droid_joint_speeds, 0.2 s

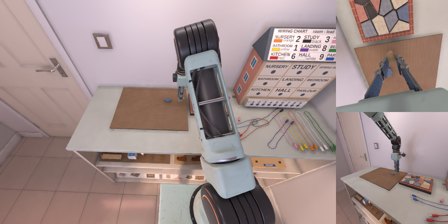R joints -18 52 -17 77 17 53 81, 621 80 79, 0 1 -100, -100 -10 0, 26. Torso joints 437. Base. Camera -4 137 707, 62 2 -78, 3 -100 0

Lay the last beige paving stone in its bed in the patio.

[0.48, 0.15, 0.01, -0.27, -0.03, 0.12, -0.47, 0.85, 0.000, 0.000, 0.000, 0.00]
